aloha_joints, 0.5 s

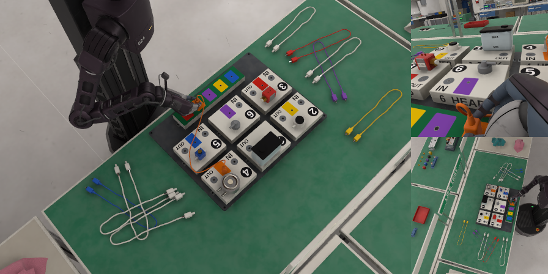R joints -20 32 -18 144 8 -54 78, 351 -72 66, 27 70 -66, 94 -35 2, 8, tips 13 24 104, 13 53 105, 6 36 61, -8 33 55, -18 33 50. Torso joints 672. Base. Camera 836 -773 1486, -24 37 -90, 89 46 -5
[-0.342, 0.556, -0.316, 2.510, 0.142, -0.951, 1.358, 0.10, 0.013, 0.024, 0.104, 0.013, 0.053, 0.105, 0.006, 0.036, 0.061, -0.008, 0.033, 0.055, -0.018, 0.033, 0.050, 0.672, 0.000, 0.000, 0.000]

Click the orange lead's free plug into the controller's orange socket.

[-0.337, 0.556, -0.315, 2.512, 0.145, -0.956, 1.359, 0.03, 0.012, 0.028, 0.104, 0.013, 0.049, 0.105, 0.006, 0.036, 0.062, -0.008, 0.034, 0.056, -0.018, 0.033, 0.050, 0.672, 0.000, 0.000, 0.000]
